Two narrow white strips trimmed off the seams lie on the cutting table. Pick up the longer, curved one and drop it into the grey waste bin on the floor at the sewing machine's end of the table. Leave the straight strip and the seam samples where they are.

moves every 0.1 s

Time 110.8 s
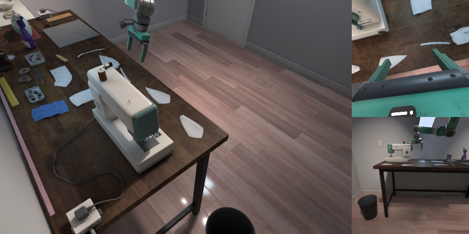C546 R447651498472595487439492579110e437602587

R500500500500500500495
R495501506499501501500
R487503516499501502492
R476505529498502503500
R467506538496503504491
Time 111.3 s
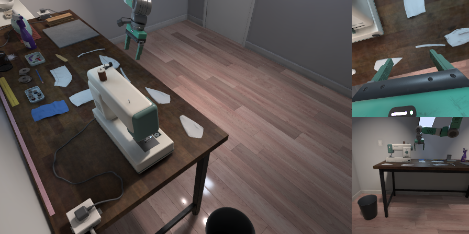C546 R442652504469594486440492580097e435604595

R462507544496504505500
R461508545496503505492
R461509545496503506500
R461510546496504506492
R461510546496504506500
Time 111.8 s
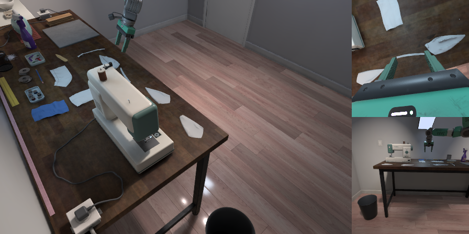C546 R421656528459589481446493584072e433605623

R461510546496503505491
R462511546496503505500
R461512545496503505492e513494548
R462513545496503506500
R462513545496503506491
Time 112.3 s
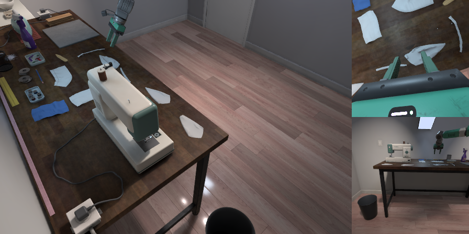C546 R402662551450583477451495587046e438601648

R462514545496503506500
R462515545496503506492e518494533
R463517545496503505500e519497529
R463518544496503505496e519498525
R463519543496503506500
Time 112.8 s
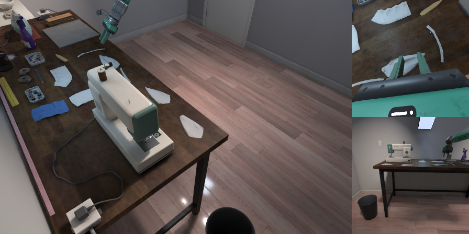C546 R383670573441576474456497590034e447598664

R464521543496502506500
R465524543496502506500
R466526542496502506500
R470527537496502506500e516515501
R473526533496502505500e515518496
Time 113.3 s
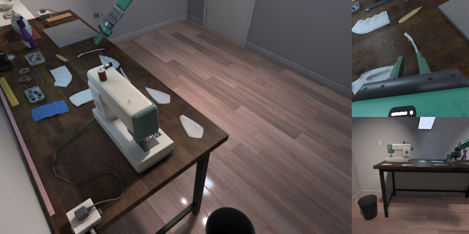C546 R366683594433568471459499591034e454600669

R479523525496502504500e512517493
R484519518497502503500
R491513511499501502500
R496506505
hold
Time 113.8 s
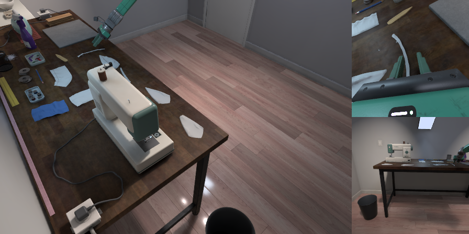C546 R360690601430565470461500592034e457606666

hold
hold
hold
R504509494
R508517490
R508517491
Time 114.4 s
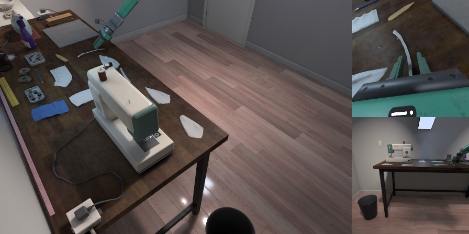C546 R362694598430565470461500592034e458609664

R503512498
R500508500
R500506499
R500503500
hold
hold
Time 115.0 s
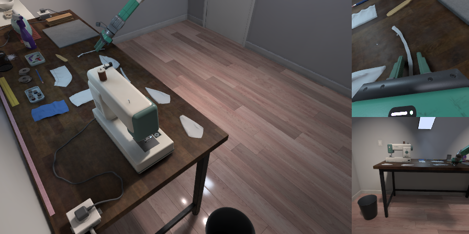C546 R363697598430565470461500592034e460611661

R500501501
R500503501
R500506501
R500500500
hold
hold
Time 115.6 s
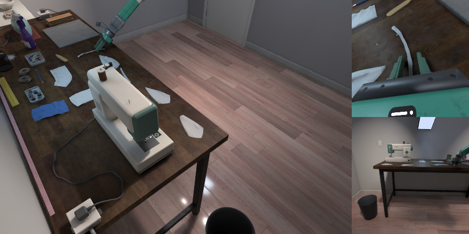C546 R363697598430565470461500592034e460612661

hold
hold
hold
R499501500
R499502501500500500466
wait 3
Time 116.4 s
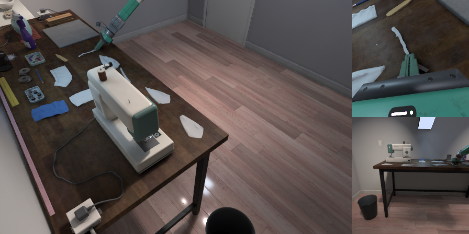C546 R362697598430565470461500592000e459611661

R500502499
hold
hold
hold
hold
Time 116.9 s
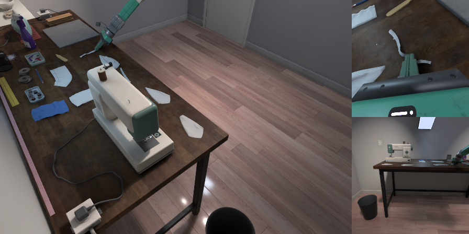C546 R362697598430565470461500592000e460611661

hold
hold
hold
hold
hold
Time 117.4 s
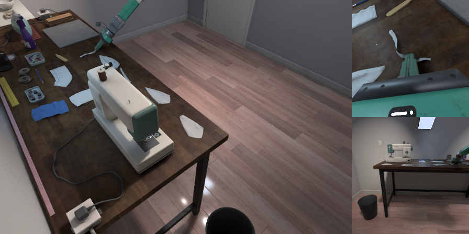C546 R362697598430565470461500592000e460611661

hold
hold
hold
hold
hold
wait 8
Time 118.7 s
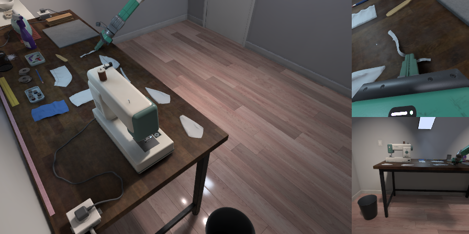C546 R362697598430565470461500592000e460611661

hold
hold
hold
hold
hold
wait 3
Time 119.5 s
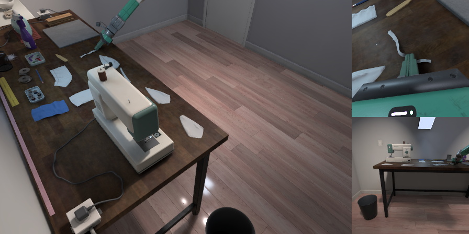C546 R362697598430565470461500592000e460611661

hold
hold
hold
hold
hold
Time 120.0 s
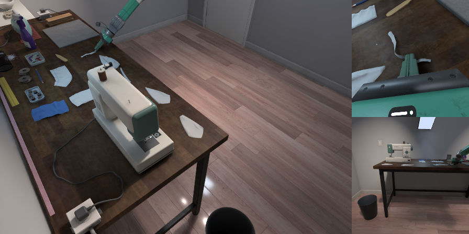C546 R362697598430565470461500592000e460611661

hold
hold
hold
hold
hold
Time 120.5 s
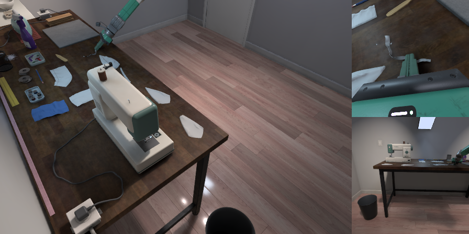C546 R362697598430565470461500592000e460611661

hold
hold
hold
hold
hold
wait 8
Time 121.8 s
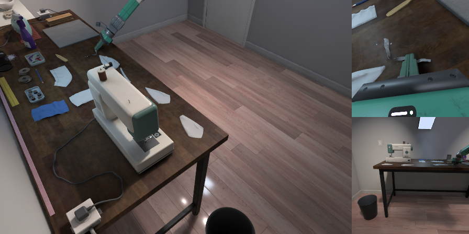C546 R362697598430565470461500592000e460611661

hold
hold
hold
hold
hold
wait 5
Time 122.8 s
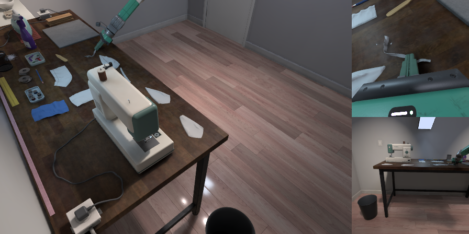C546 R362697598430565470461500592000e460611661

hold
hold
hold
hold
hold
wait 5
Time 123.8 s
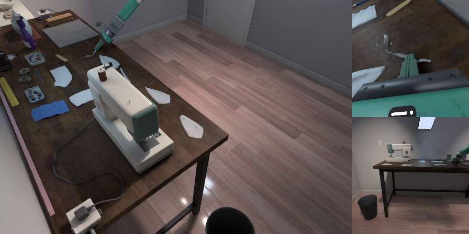C546 R362697598430565470461500592000e460611661

hold
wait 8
R500501500
R500496500
R500490500
R500484500
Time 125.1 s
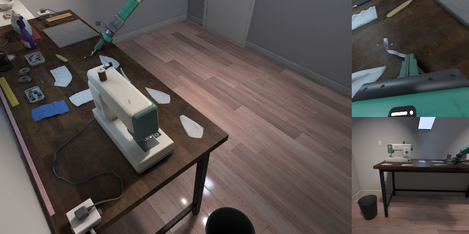C546 R362696598430565470461500592000e459610662

R500481499
R501487500
R500494500
hold
hold
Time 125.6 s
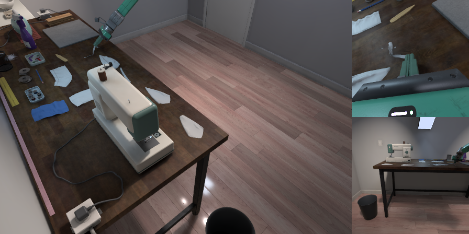C546 R363690598430565470461500592000e458607665

hold
hold
hold
hold
R499491497
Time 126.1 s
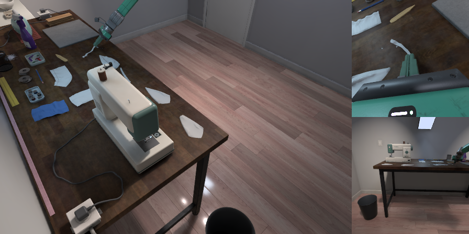C546 R362690598430565470461500592000e458607665

R497480495
R495468492
R494461491e489481510
R494455489e488478511
R495452488e486475510
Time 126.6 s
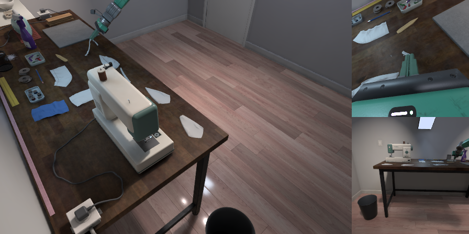C546 R360674594430565471461500592000e453599670

R495451488e485472509
R496452488e485472508
R498459490e487476506
R498467491e490481504
R499482495e495489502
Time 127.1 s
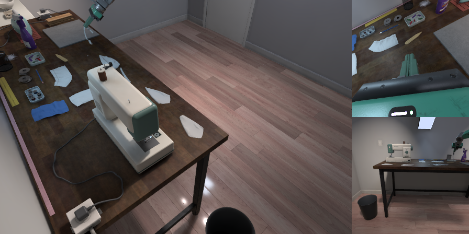C546 R359653589430565471461500592000e446586673

R499493498e498496500
hold
R500500500
hold
hold
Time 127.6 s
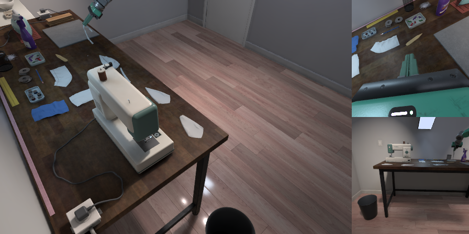C546 R359651588430565470461500592000e446585674

hold
hold
hold
hold
hold
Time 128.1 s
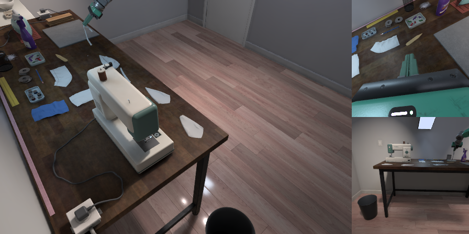C546 R359651588430565470461500592000e446585674

B500501500
B500504500
B500509500
B500514500
B500519500
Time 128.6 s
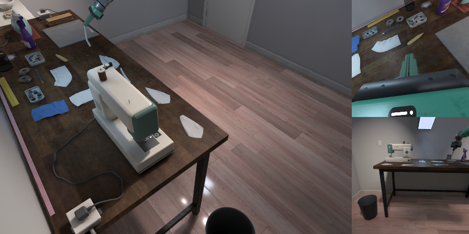C546 R361651586430565470461500592000e448585671

B500525500
B500530500
B500534499
B500538499
B500542500
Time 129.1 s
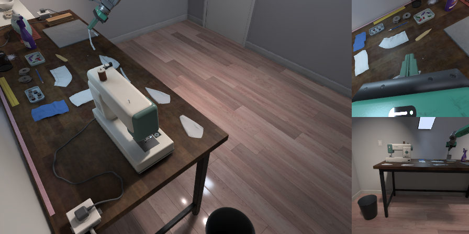C546 R371651573430565471461500592000e459585658

B500547500
B500550500
B499554499
B499558499
B500561500
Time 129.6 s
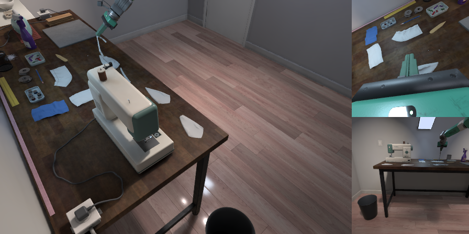C546 R389651552430565471461500592000e476585636

B500564500
B500566499
B500569499
B499571500
B499572500
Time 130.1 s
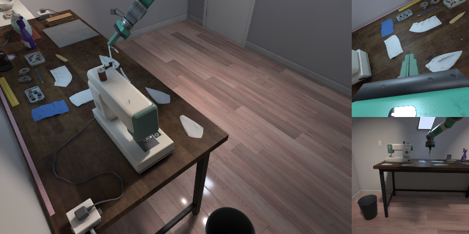C546 R411651523430565471461500592000e499585608

B500573499
B500575499
B499575499
B499575499
B500576499
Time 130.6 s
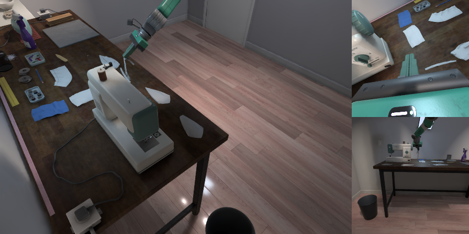C546 R434651495430565471462500592000e525585577

B500575500
B499573500
B499571499
B499570499
B499570500
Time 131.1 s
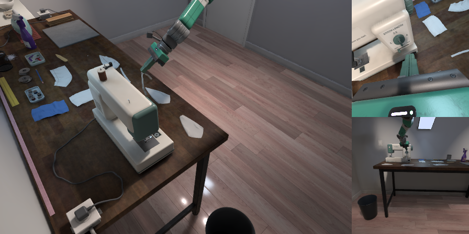C546 R461651462430565471462500592000e549585546

B499568500
B500565499
B500561499
B499559500
B499556500
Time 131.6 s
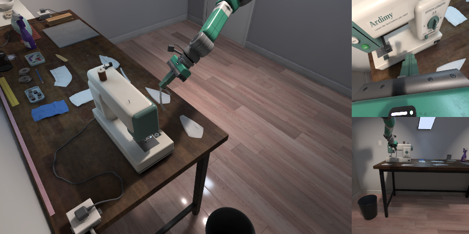C546 R483651434430565471462500593000e571585519

B499552499
B499548499
B500544500
B500540500
B499535500
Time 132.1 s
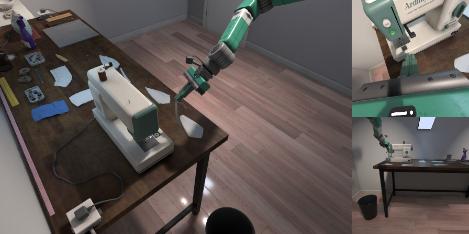C546 R499651415429565471462500593000e587585499

B499531500
B500526500
B500521499
B499516499
B500511500
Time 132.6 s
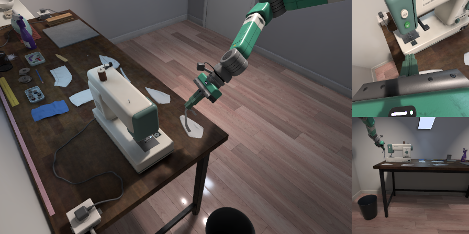C546 R507651405429565471462500593000e596585489

B500506500
hold
hold
hold
hold
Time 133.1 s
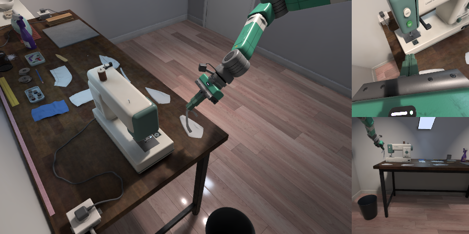C546 R508651404429565471462500593000e597585487

hold
hold
hold
hold
hold
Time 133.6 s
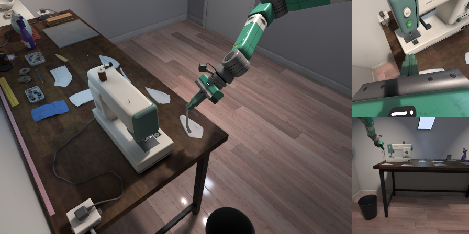C546 R508651404429565471462500593000e597585487

hold
R508503492498497499500
R517508482496493498500
R526513472494490497500
R531518466493488497500
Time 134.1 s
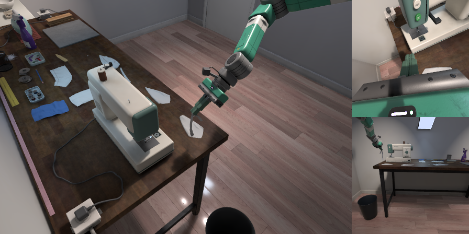C546 R514654397434565463455505589000e597586487

R533523461492487497500
R534528459492486497500e503519489
R532532459493486497500e501521485
R530536461494487498500e500523481
R528539463495487498500e500524478
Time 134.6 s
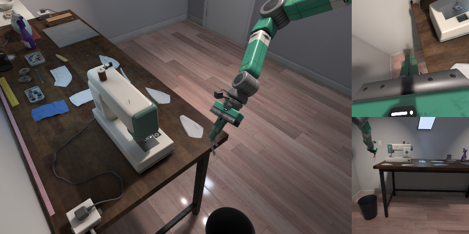C546 R530668377447562441437518575000e598596481

R527542467496488499500e501524476
R526544471497489499500e503525475
R527546473498490500500e505526474
R528547477499491500500
R530548480500491500500
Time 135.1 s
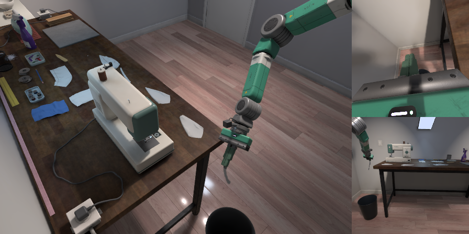C546 R542688364459559431425521563000e600609468

R531548484501492501500
R533548487502493501500
R535548489503494502500
R534548492504495502500
R534548494505495502500
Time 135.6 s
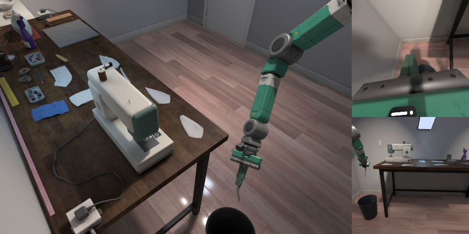C546 R560715356467560427417518552000e610622456

R531548495507496502500
R527547496507497502500
R522544497507498502500
R515539500507498502500
R509534500506499501500
